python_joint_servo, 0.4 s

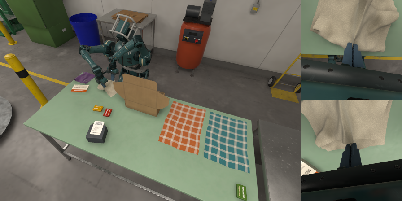R joints 113 14 -110 79 -58 84 68, 475 -37 889, -14 2 -99, 17 99 0, 2. L joints 147 2 -126 116 126 -45 77, 355 -15 891, 23 -4 -97, -17 -99 0, 2. Torso joints 246. Base. Camera 1314 737 1857, -64 -23 -74, -36 93 2
right.servo_j([1.970, 0.247, -1.925, 1.376, -1.006, 1.472, 1.180])
right.gripper.move(0.002)
left.servo_j([2.560, 0.027, -2.196, 2.032, 2.194, -0.793, 1.338])
left.gripper.move(0.002)
torso.move(0.246)
base.move(0.000, 0.000, 0.000)

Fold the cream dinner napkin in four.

right.servo_j([2.062, 0.220, -1.858, 1.247, -0.931, 1.629, 1.133])
right.gripper.move(0.000)
left.servo_j([2.581, 0.143, -2.060, 1.919, 2.273, -1.052, 1.227])
left.gripper.move(0.000)
